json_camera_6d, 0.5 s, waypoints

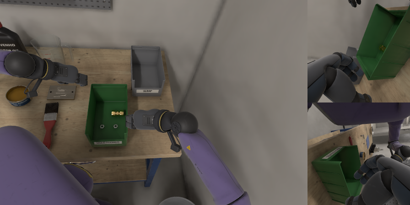R -43 57 662, -14 -10 99, -99 0 -14, 39, tips 17 13 106, 26 67 106, 7 67 106. L -297 -78 723, -14 8 99, -99 2 -15, 39, tips 17 -13 105, 26 -67 106, 7 -67 106. Camera 1669, 11 -57 -81
{"right": {"position": [-0.043, 0.057, 0.662], "rotation": [-0.010, 0.995, 0.101, -0.990, 0.004, -0.140], "gripper": 0.039, "thumb": [0.017, 0.013, 0.106], "index": [0.026, 0.067, 0.106], "middle": [0.007, 0.067, 0.106]}, "left": {"position": [-0.297, -0.078, 0.723], "rotation": [0.032, 0.997, -0.072, -0.989, 0.021, -0.146], "gripper": 0.039, "thumb": [0.017, -0.013, 0.105], "index": [0.026, -0.067, 0.106], "middle": [0.007, -0.067, 0.106]}}

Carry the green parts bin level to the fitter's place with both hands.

{"right": {"position": [-0.024, 0.051, 0.654], "rotation": [-0.010, 0.995, 0.101, -0.990, 0.004, -0.139], "gripper": 0.039, "thumb": [0.017, 0.012, 0.106], "index": [0.026, 0.067, 0.106], "middle": [0.007, 0.067, 0.106]}, "left": {"position": [-0.313, -0.085, 0.711], "rotation": [0.032, 0.997, -0.074, -0.989, 0.021, -0.149], "gripper": 0.039, "thumb": [0.017, -0.012, 0.105], "index": [0.026, -0.067, 0.106], "middle": [0.007, -0.068, 0.106]}}
